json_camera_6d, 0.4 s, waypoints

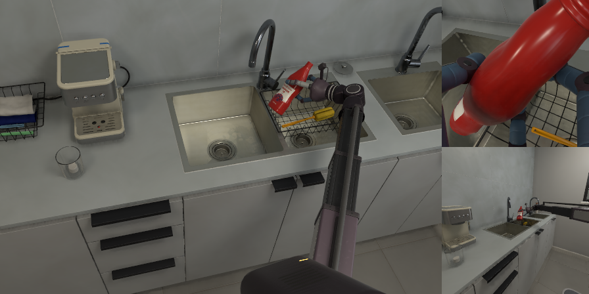R 283 -238 1530, -73 -26 63, 61 16 77, 46, tips 0 -41 146, 22 17 145, -18 15 144. Camera 1140, 5 -65 -76
{"arm": {"position": [0.283, -0.238, 1.530], "rotation": [0.306, -0.951, -0.041, 0.612, 0.163, 0.774], "gripper": 0.046, "thumb": [0.000, -0.041, 0.146], "index": [0.022, 0.017, 0.145], "middle": [-0.018, 0.015, 0.144]}}

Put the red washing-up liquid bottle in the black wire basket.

{"arm": {"position": [0.340, -0.278, 1.572], "rotation": [-0.081, -0.896, -0.436, 0.651, -0.379, 0.658], "gripper": 0.031, "thumb": [0.000, -0.021, 0.141], "index": [0.007, 0.003, 0.137], "middle": [-0.006, 0.004, 0.137]}}
